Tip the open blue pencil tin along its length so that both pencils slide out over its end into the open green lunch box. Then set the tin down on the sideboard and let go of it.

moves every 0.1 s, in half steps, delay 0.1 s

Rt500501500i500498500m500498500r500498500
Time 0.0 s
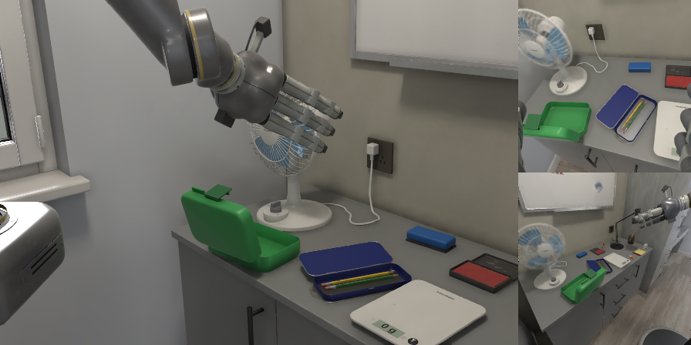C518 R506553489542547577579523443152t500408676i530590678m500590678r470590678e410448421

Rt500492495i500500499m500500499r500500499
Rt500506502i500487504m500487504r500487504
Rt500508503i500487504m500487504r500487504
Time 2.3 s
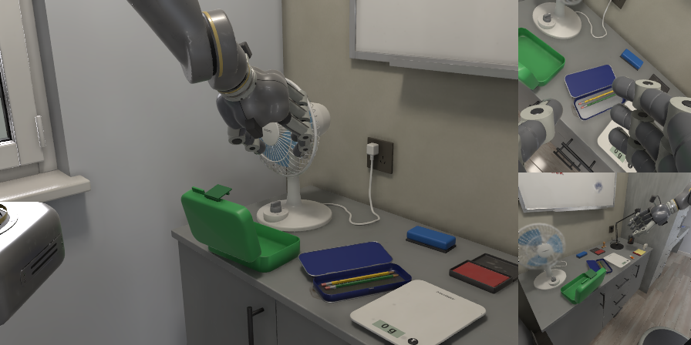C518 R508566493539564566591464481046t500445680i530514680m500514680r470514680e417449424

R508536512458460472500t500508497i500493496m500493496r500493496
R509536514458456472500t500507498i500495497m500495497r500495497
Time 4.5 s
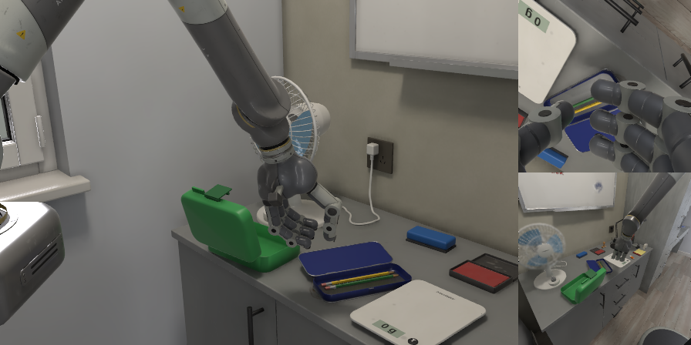C518 R518620511530595512407526527015t500457676i530496667m500496667r470496667e450476466

R509580522478442480500
R509578519485458481500
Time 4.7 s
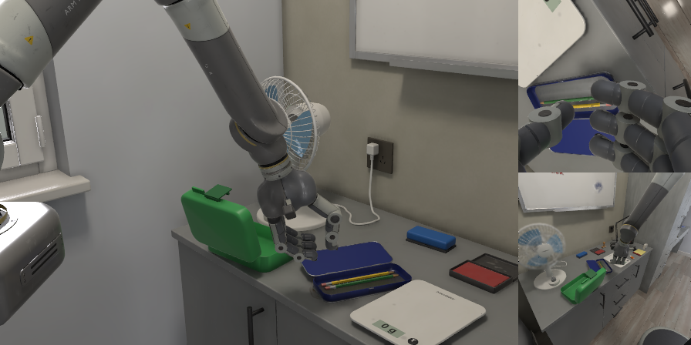C518 R520629513534593511406534498015t500457676i530496667m500496667r470496667e452482473

R505564513492474488500
R503548506497488492500
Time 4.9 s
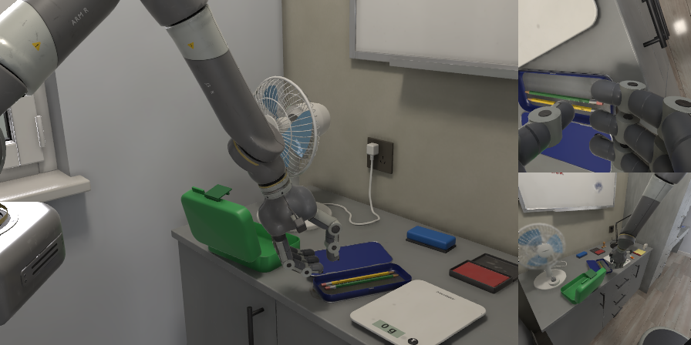C518 R521638515538592511410540480015t500457676i530496667m500496667r470496667e450490482

R503528500
R500510500
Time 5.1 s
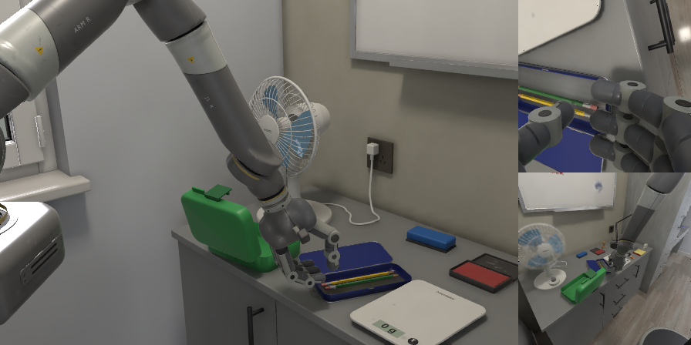C518 R521644516540591512413542474015t500457676i530496667m500496667r470496667e449495487

R500500500
R500500500500500500500
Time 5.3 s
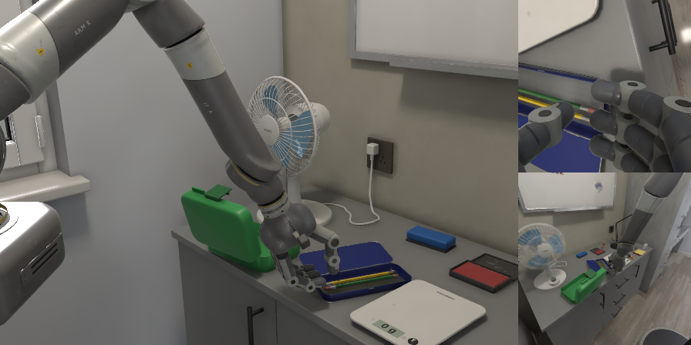C518 R521645516541591512413542474015t500457676i530496667m500496667r470496667e448497489

R500500500
hold
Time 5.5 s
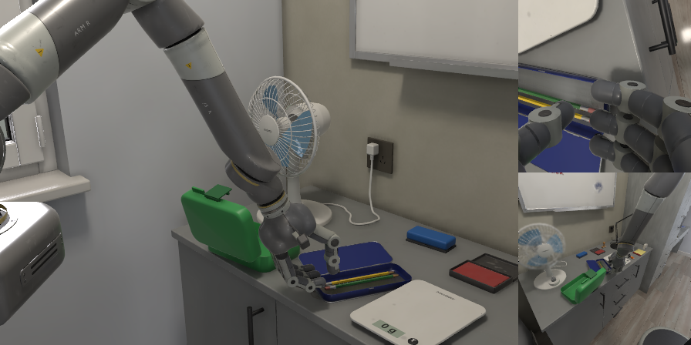C518 R521645516541591512413542474015t500457676i530496667m500496667r470496667e448497489

R499504501
R497512506
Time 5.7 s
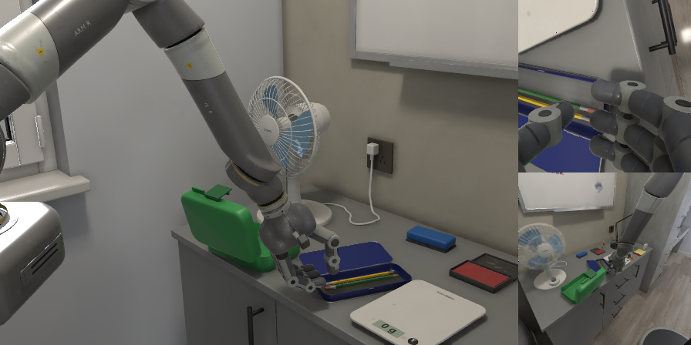C518 R521645516540591512413542474015t500457676i530496667m500496667r470496667e448497489

R498516509
R496516507
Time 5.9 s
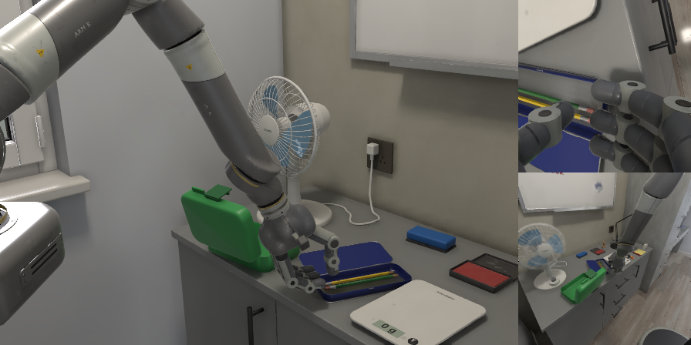C518 R521646517540591512413542474015t500457676i530496667m500496667r470496667e448498490

R496518504
R499522501
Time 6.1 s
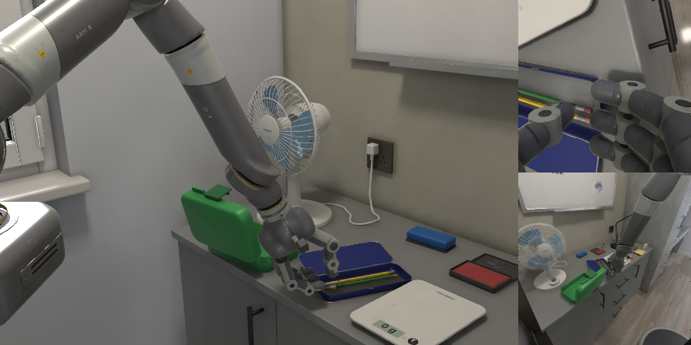C518 R521648518540591512413542474015t500457676i530496667m500496667r470496667e448499491

R500524500
R500520500
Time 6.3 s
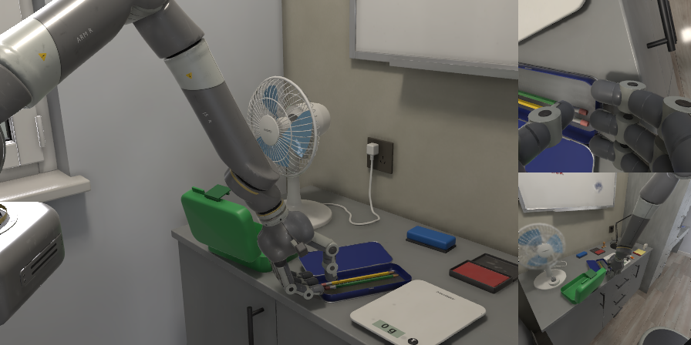C518 R521651518540591512413542474015t500457676i530496667m500496667r470496667e448502492

R500518500
R500514500
